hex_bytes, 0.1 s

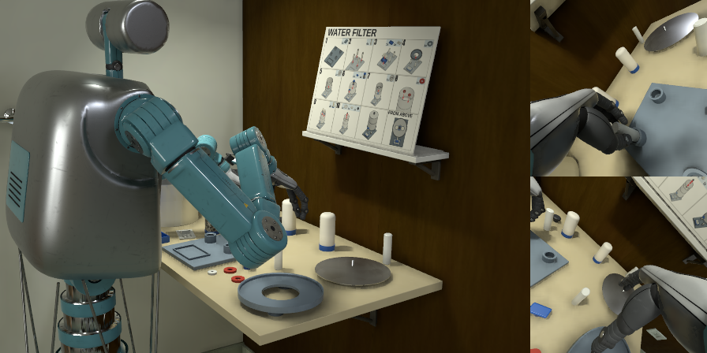R 42 455 1489, 0 100 0, 84 0 54, 96, tips 15 -12 123, 21 106 124, 4 106 125. L -69 533 1784, -1 100 3, -98 -1 -20, 19, tips 15 -29 124, 24 -60 126, 6 -66 125. Base. Camera 618, 0 23 97, 100 -1 0

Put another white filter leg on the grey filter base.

8008008008008008000008008008008008008008008008007FD8017AE80080080091A7FF82C8008007C18008007D2800800800800
